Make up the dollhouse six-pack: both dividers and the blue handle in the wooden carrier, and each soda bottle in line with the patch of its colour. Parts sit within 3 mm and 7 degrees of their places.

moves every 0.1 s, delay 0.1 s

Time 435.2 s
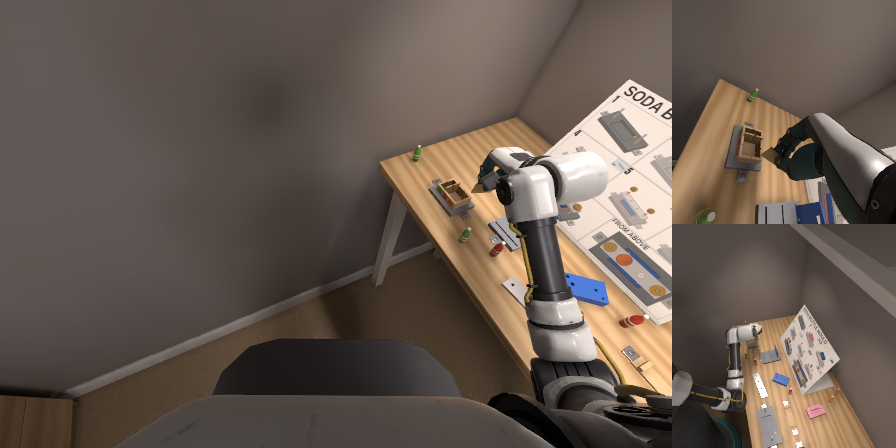C557 R585627359502598517487483598000t515541624i523554625m507553625r490543556l478542551e586619257

R481508513495476503500
R485518514496480502500
R490523513497486501500
R496518510498493501500
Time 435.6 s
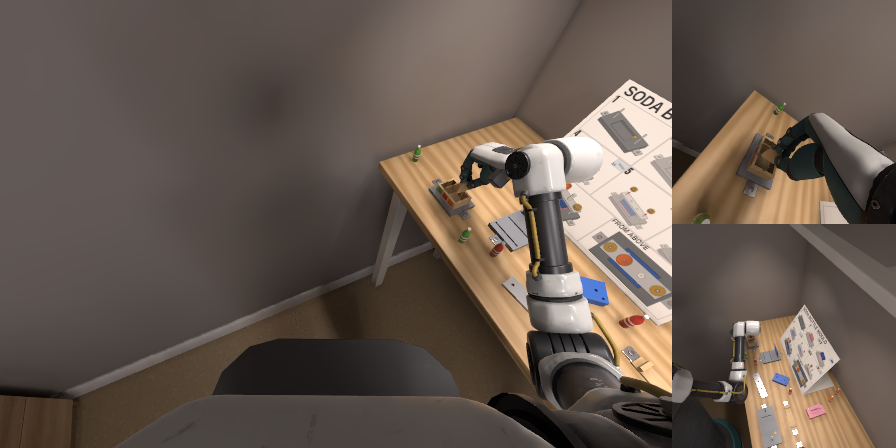C557 R579632364496599511462488592000t515541624i523554625m507553625r490543556l478542551e585618263

R499510505
R500503502
hold
hold
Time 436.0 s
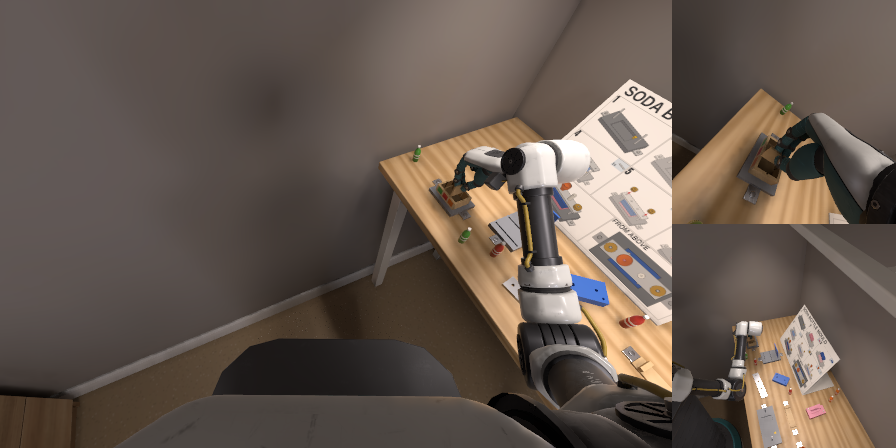C557 R579636366495599510459489591000t515541624i523554625m507553625r490543556l478542551e582618266

hold
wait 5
R499499500501498500500
R499500501501497500500
R500501501
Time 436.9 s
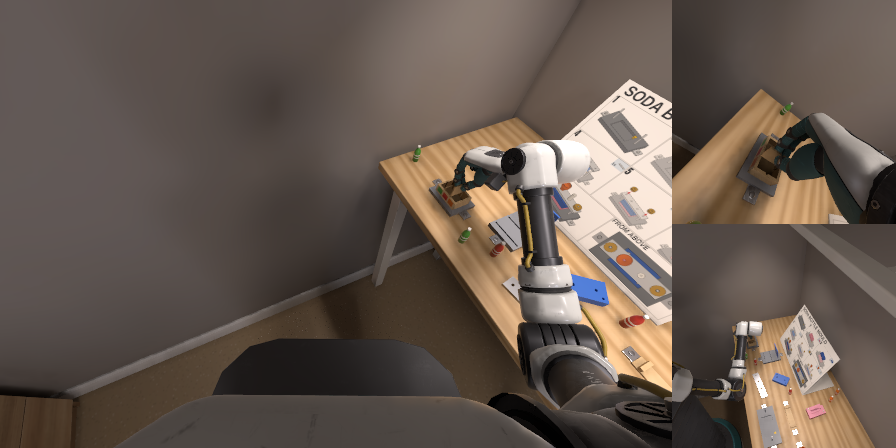C557 R579637366495599511457488590000t515541624i523554625m507553625r490543556l478542551e583618266

hold
R499500500
R499500500
R499500500
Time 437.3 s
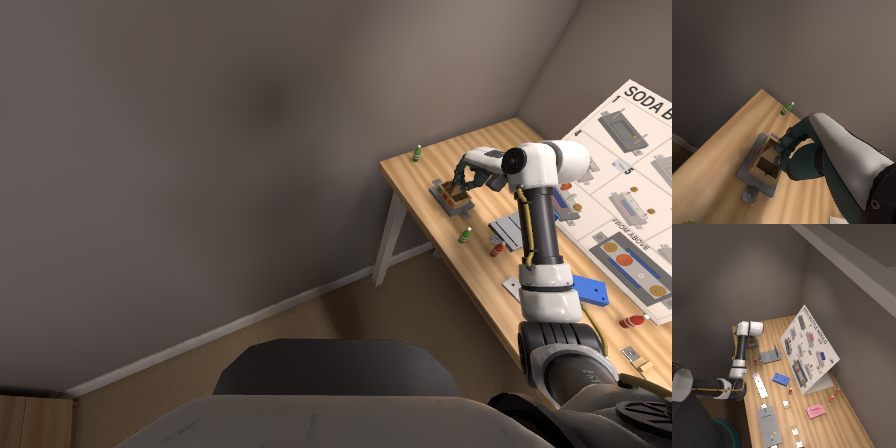C557 R579637367494599511457488589000t515541624i523554625m507553625r490543556l478542551e582617267

R499500500
R499500500
R499500500
R499500500
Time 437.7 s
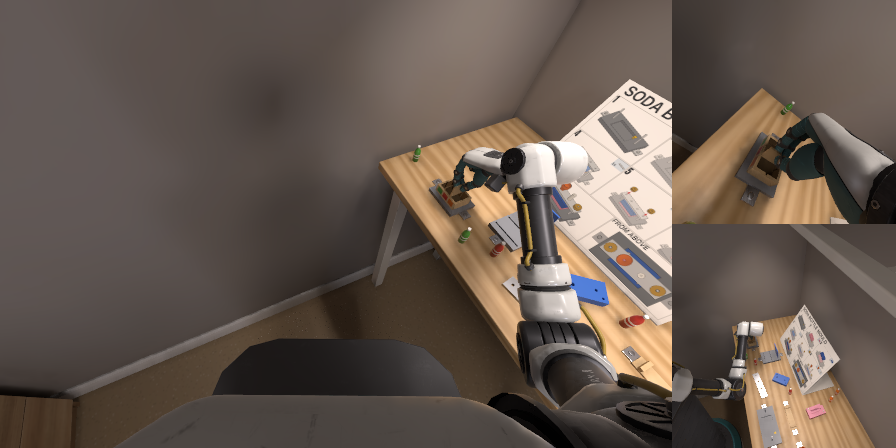C557 R580638367494599511457488589000t515541624i523554625m507553625r490543556l478542551e582618267

hold
R499500499
hold
R499500499
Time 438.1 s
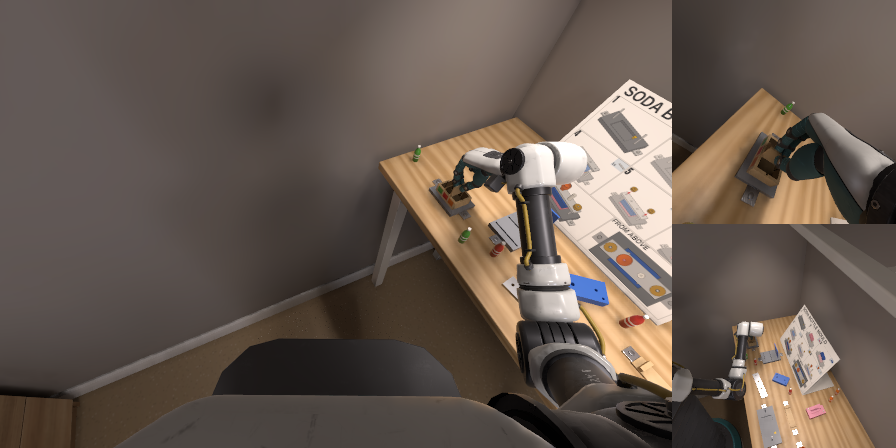C557 R580639367494599511457488589000t515541624i523554625m507553625r490543556l478542551e582618267

hold
hold
hold
R499504499
R499509499
